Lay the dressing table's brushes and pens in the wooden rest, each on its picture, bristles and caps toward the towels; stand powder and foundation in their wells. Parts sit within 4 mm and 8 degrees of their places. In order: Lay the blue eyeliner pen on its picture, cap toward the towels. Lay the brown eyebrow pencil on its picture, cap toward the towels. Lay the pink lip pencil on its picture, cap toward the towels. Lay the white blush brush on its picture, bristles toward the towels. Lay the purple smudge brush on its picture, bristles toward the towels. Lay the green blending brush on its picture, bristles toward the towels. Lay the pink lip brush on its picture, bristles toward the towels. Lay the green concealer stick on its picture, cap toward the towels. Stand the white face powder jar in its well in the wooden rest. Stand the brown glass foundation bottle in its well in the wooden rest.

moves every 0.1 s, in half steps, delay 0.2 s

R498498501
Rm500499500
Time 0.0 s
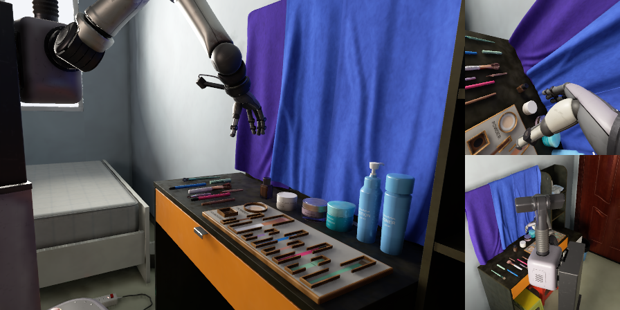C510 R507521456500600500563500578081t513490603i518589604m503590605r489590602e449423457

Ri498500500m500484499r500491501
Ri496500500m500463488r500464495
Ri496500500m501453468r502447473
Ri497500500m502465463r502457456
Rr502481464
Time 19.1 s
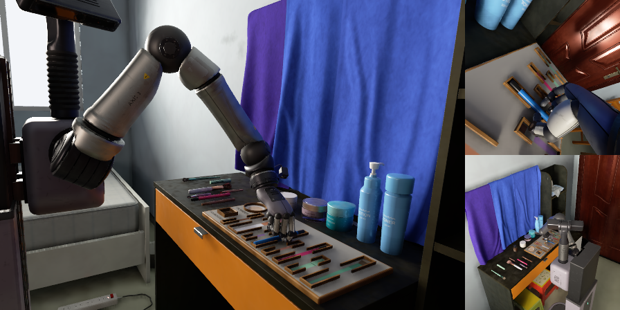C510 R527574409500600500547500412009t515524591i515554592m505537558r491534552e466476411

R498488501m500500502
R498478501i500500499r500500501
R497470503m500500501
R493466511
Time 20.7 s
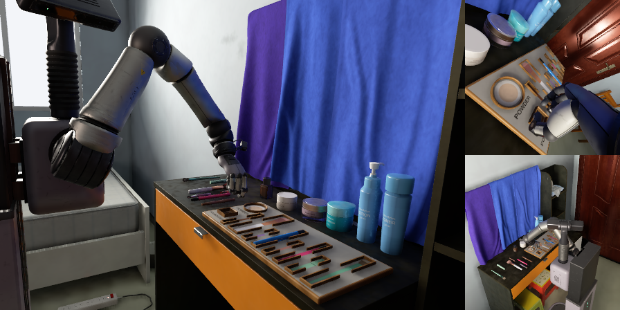C510 R503565451500600500547500412008t515525591i515555591m505536562r491533555e451473429

R451528580e513532540
R467526555e512526532
R483522528e506518521
R492516514
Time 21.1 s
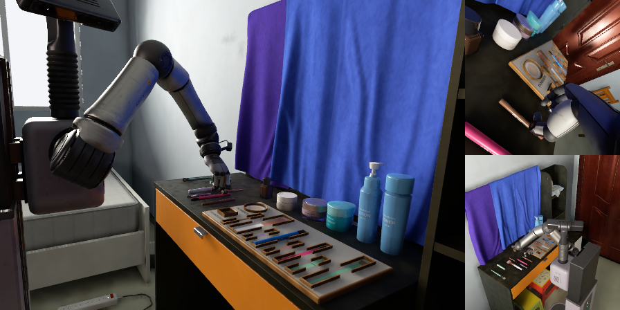C510 R491569472500600500547500412008t515525591i515555591m505536562r491533555e450478440

hold
hold
hold
hold
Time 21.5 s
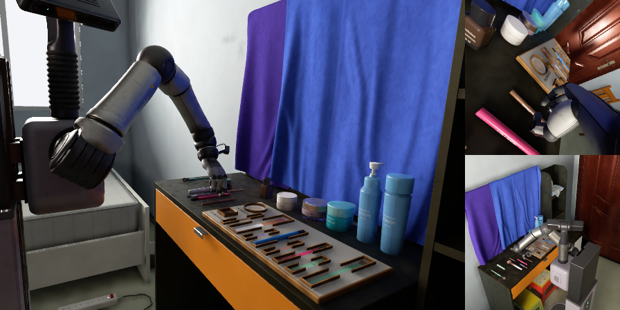C510 R489572474500600500547500412008t515525591i515555591m505536562r491533555e451481443

hold
R499500498
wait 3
R500510500
R500520500
R499528498
R499526498
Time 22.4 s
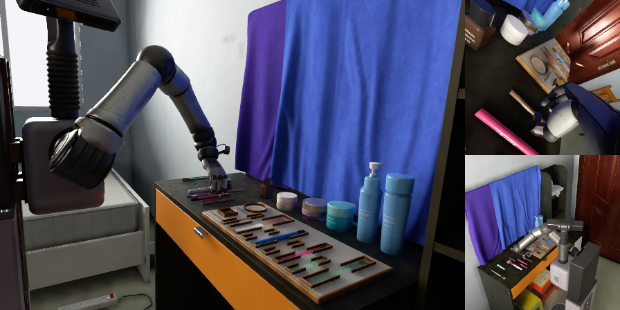C510 R489572474500600500547500412008t515525591i515555591m505536562r491533555e451481443

R498522501
R498514501
hold
hold
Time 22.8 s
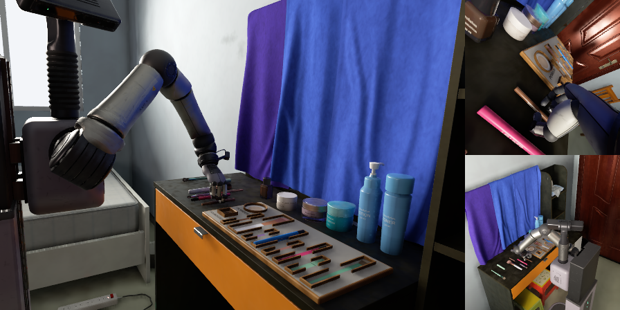C510 R489577474500600500547500412008t515525591i515555591m505536562r491533555e452483445

hold
R500500500t500504500i501496501
hold
Rt500504500i501495500
Ri500495500
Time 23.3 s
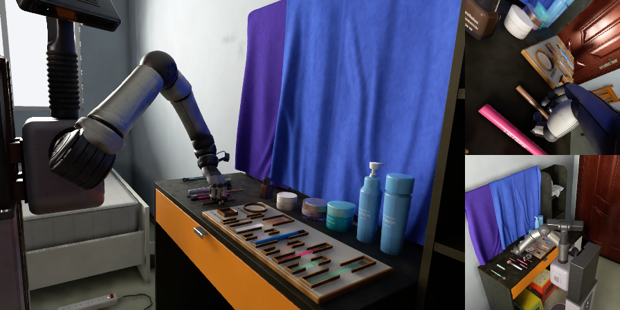C510 R489578474500600500547500412007t515525591i515554591m505536562r491533555e452484446

Ri500495500
Rt500502499i500495500
Rt500499499i500500499
Rt500502498i500498498m500500499r500501499
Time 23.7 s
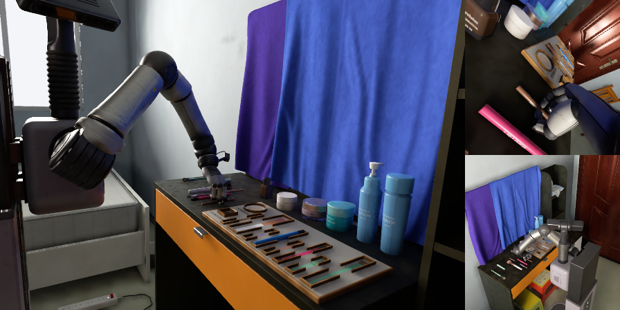C510 R489578474500600500547500412001t515529591i515548592m505536562r491533555e452484446

R498498501t500503498m500500497r500500497
R498486501t500504499i500497499
R497470499m500500497r500500498
R499458498499498498500i501497499m500500497r500500498
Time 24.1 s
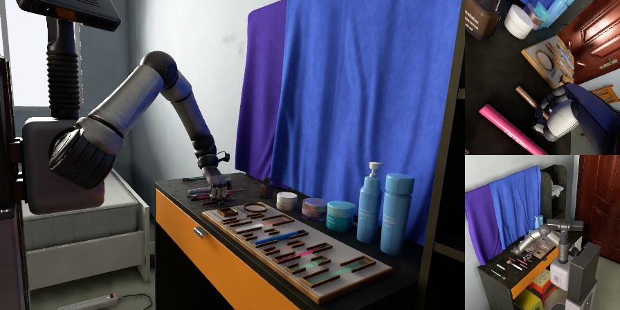C510 R489578474500600500547500412000t515529590i516547591m505536561r491534554e452484446

R500452496499490498500i501496499r500500498e492476473
R505452490500474500500m500500497r500500498
R510454481500454500500t500504498r500500498
R516462468500428500500i500496498m500500498r500501498
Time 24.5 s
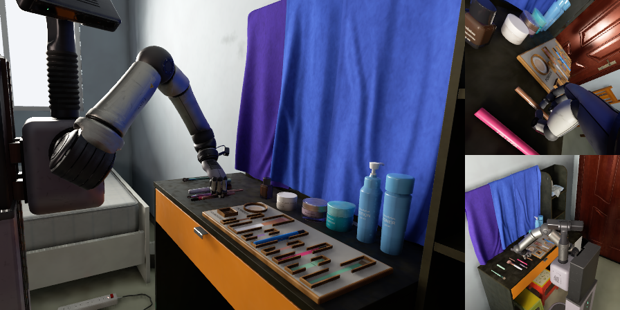C510 R489572474500600500549500413000t515530590i516546591m505537557r491534551e450481443

R517472461500406500500e483448416
R522484455500392500500e491452403
R523492453500384500500e496460394
R522498451500382500500t501504499m500501499r500501499e503472388
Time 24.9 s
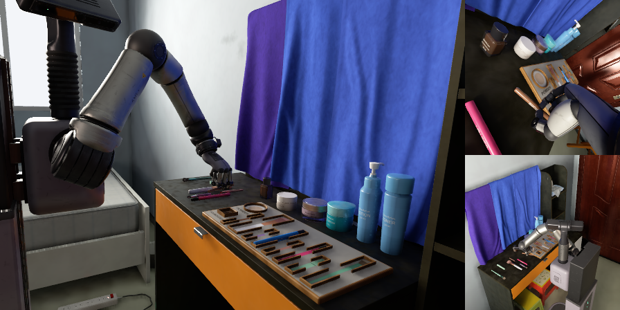C510 R492565469500600500578500437000t514530590i516546592m505537555r491534549e448473432

R520498452500380500500e510482379
R520500452500380500500e522496372
R520500452500382500500e530510369
R519500459499398498500e550534359
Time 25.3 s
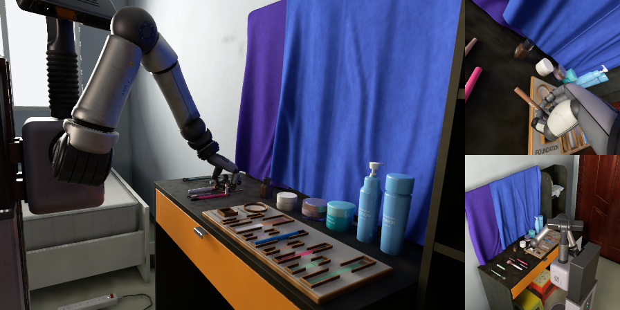C510 R496564461500600500600500504000t514530590i516546592m505537554r491535548e448467412

R515500466499414498500e571572336
R515500473499428498500e581610324
R514500474500430500500e577644330
R515500471500426500500e565672349
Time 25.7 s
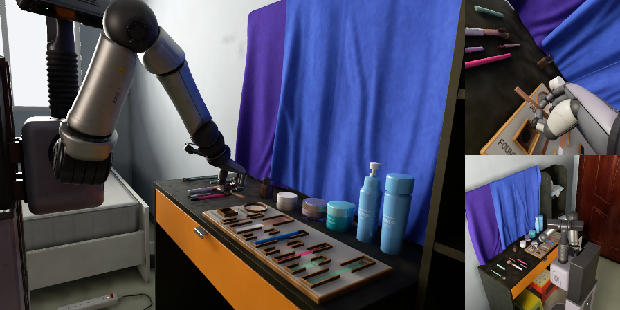C510 R500564453500600500578500563000t515530590i516546592m505538554r491536548e456472387

R512500470500420500500e551684380
R515502466500412500500e540676419
R517504461499402498500e531640458
R520510456499396498500e528580494
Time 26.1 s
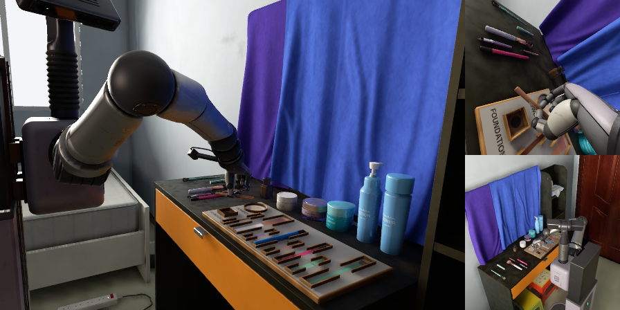C510 R503564448500600500544500590000t515530590i516546592m505538554r491536548e468499360

R520516458502398499500e525528516
R517518466502410499500e525498527
R512520476502432499500e523494528
R508520486499456498500
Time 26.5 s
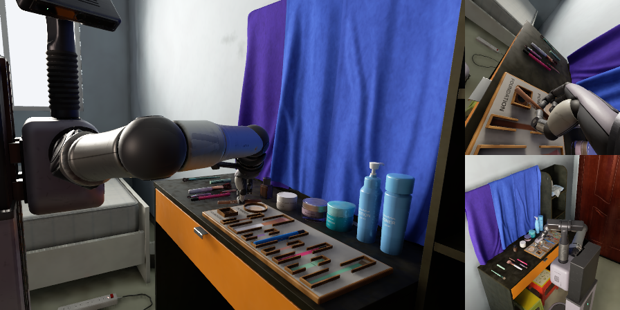C510 R506566440499600500485500599000t515530590i516546592m505538554r491536548e473517356

R503518492499478498500
R501512497
hold
hold
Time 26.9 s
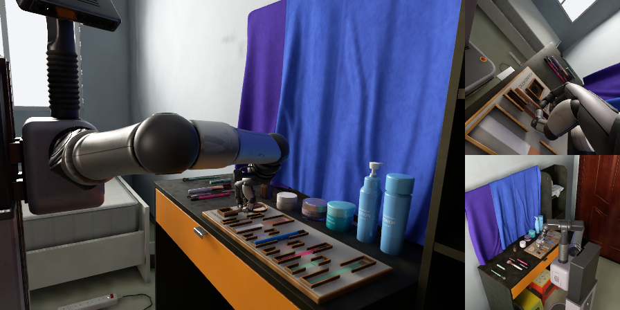C510 R508570437500600500455500589000t515530590i516546592m505538554r491536548e477516360

R499500503500500500500
Rt501503499i501495497
hold
R498500501
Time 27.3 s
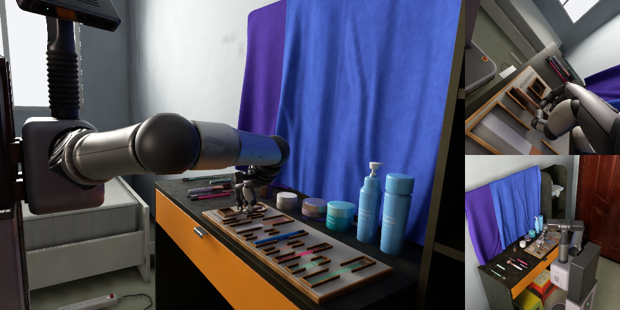C510 R508571437500600500454500589000t515530590i516546592m505538554r491536548e477516360

R497504499
R497510499
R497516499
R498516501
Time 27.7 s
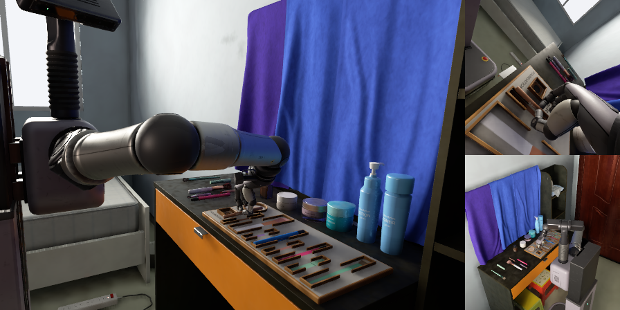C510 R508571437500600500454500589000t515530591i516546592m505538554r491536548e477517360

R498510501
R498504501
hold
hold
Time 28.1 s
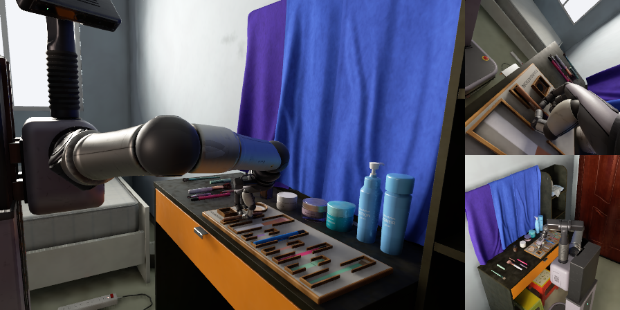C510 R508574436500600500454500589000t515530591i516546592m505538554r491536548e477517360

hold
hold
hold
R499498503
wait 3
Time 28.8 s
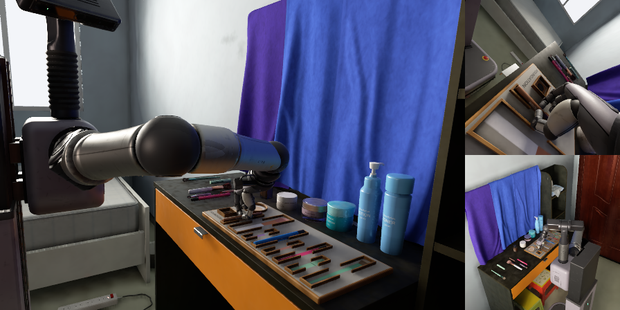C510 R508574437500600500454500589000t515530591i516546592m505538554r491536548e477517360

Rt500502499i500497498
Rt500501500i500499500
Rt500499500i500501500
Rt500497500i500503500
